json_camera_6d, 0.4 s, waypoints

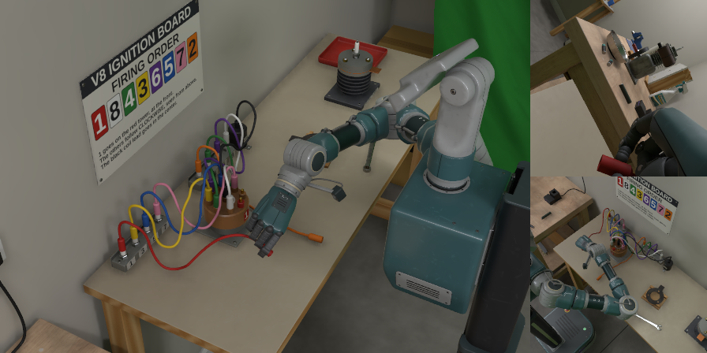R -11 158 1539, -46 77 44, -19 40 -90, 3, tips 18 34 106, 20 58 108, 7 45 62, -11 43 56, -22 42 51. Base. Camera 1209, 0 -77 -64
{"arm": {"position": [-0.011, 0.158, 1.539], "rotation": [0.867, 0.497, 0.039, -0.187, 0.397, -0.899], "gripper": 0.003, "thumb": [0.018, 0.034, 0.106], "index": [0.020, 0.058, 0.108], "middle": [0.007, 0.045, 0.062], "ring": [-0.011, 0.043, 0.056], "little": [-0.022, 0.042, 0.051]}, "base": [0.000, 0.000, 0.000]}

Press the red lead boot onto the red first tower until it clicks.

{"arm": {"position": [-0.022, 0.075, 1.597], "rotation": [0.611, 0.697, 0.376, -0.024, 0.491, -0.871], "gripper": 0.000, "thumb": [0.020, 0.048, 0.098], "index": [0.021, 0.042, 0.098], "middle": [0.007, 0.044, 0.063], "ring": [-0.010, 0.043, 0.056], "little": [-0.021, 0.041, 0.052]}, "base": [0.000, 0.000, 0.000]}
